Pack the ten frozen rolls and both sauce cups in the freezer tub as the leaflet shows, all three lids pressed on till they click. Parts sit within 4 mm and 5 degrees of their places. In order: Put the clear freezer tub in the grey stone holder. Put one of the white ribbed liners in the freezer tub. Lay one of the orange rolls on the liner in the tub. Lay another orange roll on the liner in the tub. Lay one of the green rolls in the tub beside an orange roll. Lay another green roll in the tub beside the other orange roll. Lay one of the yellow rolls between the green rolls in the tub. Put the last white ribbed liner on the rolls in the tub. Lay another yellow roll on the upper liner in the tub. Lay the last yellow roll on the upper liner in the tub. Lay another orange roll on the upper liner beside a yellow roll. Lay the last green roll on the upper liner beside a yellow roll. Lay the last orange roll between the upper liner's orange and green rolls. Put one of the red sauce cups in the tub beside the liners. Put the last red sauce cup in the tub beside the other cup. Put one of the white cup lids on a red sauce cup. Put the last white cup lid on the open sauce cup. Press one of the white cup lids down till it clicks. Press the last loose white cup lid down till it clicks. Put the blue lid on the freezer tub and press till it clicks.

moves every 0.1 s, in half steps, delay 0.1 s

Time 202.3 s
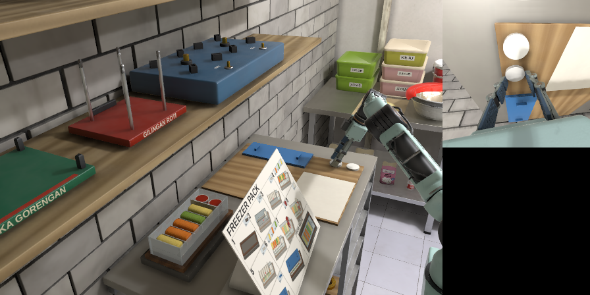C527 R608693598459591510475500403048e613617507

R487446494500498500500
R470450483500496500500
R444462467500492500500
R422476455500490500500e445468461
R408484447498488501500e438472459
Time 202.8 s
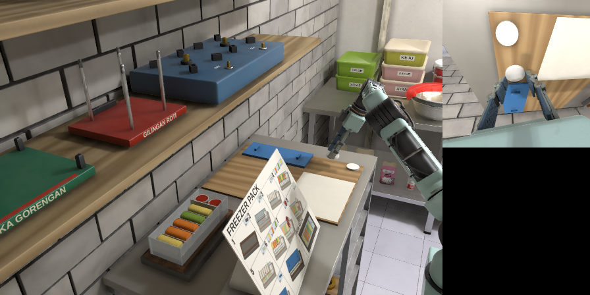C527 R601682594459591510478500402048e610610502

R405488447498488501500
R406488445500488500500
R406488445499488498500
R408486447500488500500
R405488447498488501500
